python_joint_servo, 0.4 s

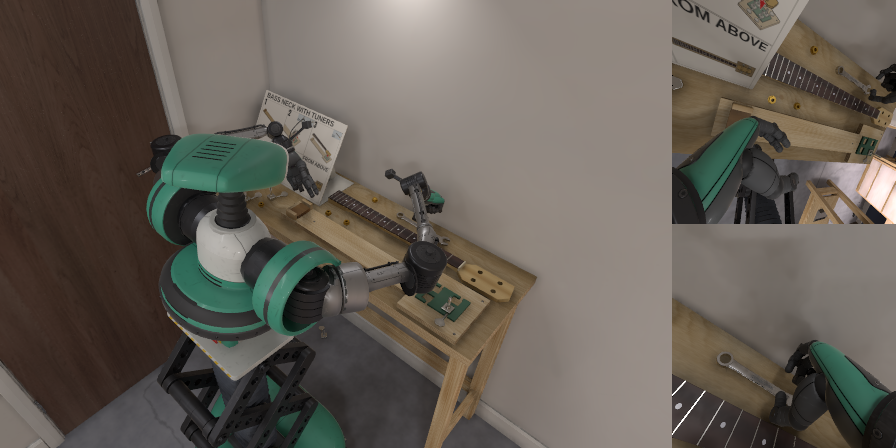R joints 85 28 -79 72 50 -66 52, 675 -113 927, 1 0 -100, 100 -4 1, 18, tips 17 24 106, 17 70 108, 6 43 75, -10 41 66, -21 39 60. L joints 82 71 -75 102 124 -74 81, 450 176 1016, -36 -90 -26, -43 -8 90, 39, tips 15 -19 124, 24 -74 125, 6 -74 125, -10 -40 66, -21 -39 60. Torso joints 251. Base. Camera -368 -685 1890, 56 51 -65, 68 -74 0
right.servo_j([1.478, 0.481, -1.384, 1.264, 0.873, -1.155, 0.903])
right.gripper.move(0.018)
right.move_thumb(0.017, 0.024, 0.106)
right.move_index(0.017, 0.070, 0.108)
right.move_middle(0.006, 0.043, 0.075)
right.move_ring(-0.010, 0.041, 0.066)
right.move_little(-0.021, 0.039, 0.060)
left.servo_j([1.439, 1.235, -1.317, 1.773, 2.159, -1.284, 1.406])
left.gripper.move(0.039)
left.move_thumb(0.015, -0.019, 0.124)
left.move_index(0.024, -0.074, 0.125)
left.move_middle(0.006, -0.074, 0.125)
left.move_ring(-0.010, -0.040, 0.066)
left.move_little(-0.021, -0.039, 0.060)
torso.move(0.251)
base.move(0.000, 0.000, 0.000)

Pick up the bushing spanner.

right.servo_j([1.451, 0.470, -1.390, 1.224, 0.857, -1.114, 0.894])
right.gripper.move(0.016)
right.move_thumb(0.017, 0.026, 0.106)
right.move_index(0.017, 0.067, 0.107)
right.move_middle(0.006, 0.043, 0.074)
right.move_ring(-0.010, 0.040, 0.066)
left.servo_j([1.439, 1.234, -1.317, 1.772, 2.158, -1.285, 1.405])
left.move_thumb(0.015, -0.020, 0.124)
left.move_index(0.024, -0.073, 0.125)
left.move_ring(-0.010, -0.040, 0.065)
